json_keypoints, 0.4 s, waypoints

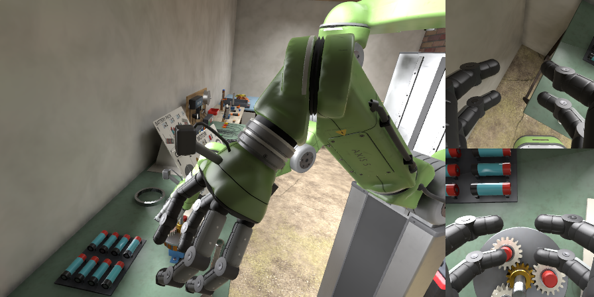R 598 -190 105, 49 -25 -83, -46 -89 -1, 27, tips 18 -22 131, 18 21 130, -18 21 131, -18 -21 130. L 620 198 347, 57 0 -82, 0 -100 0, 39, tips 19 28 146, 18 -28 147, -18 -28 147, -18 28 146. Base. Camera 652 404 564, -32 -87 -36, -94 32 8
{"right": {"points": [538.5, -159.4, 205.5, 608.3, -168.8, 105.6, 586.8, -210.3, 105.3], "thumb": [18.4, -21.6, 130.7], "index": [18.4, 21.2, 130.3], "middle": [-18.4, 21.4, 130.5], "ring": [-18.4, -21.2, 130.1]}, "left": {"points": [552.0, 198.7, 445.6, 620.2, 168.7, 346.9, 620.2, 228.2, 346.8], "thumb": [18.5, 27.8, 146.3], "index": [18.4, -27.7, 146.8], "middle": [-18.4, -28.1, 146.6], "ring": [-18.4, 27.6, 146.2]}, "base": [0.0, 0.0, 0.000]}

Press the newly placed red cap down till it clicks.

{"right": {"points": [536.8, -163.3, 204.9, 606.5, -172.9, 104.9, 584.9, -214.3, 104.7], "thumb": [18.4, -21.5, 130.7], "index": [18.4, 21.3, 130.2], "middle": [-18.4, 21.0, 130.0], "ring": [-18.4, -21.3, 130.3]}, "left": {"points": [552.3, 198.6, 445.4, 620.5, 168.7, 346.7, 620.5, 228.1, 346.6], "index": [18.4, -27.6, 146.8], "middle": [-18.4, -28.0, 147.2], "ring": [-18.4, 27.9, 146.2]}, "base": [0.0, 0.1, 0.000]}
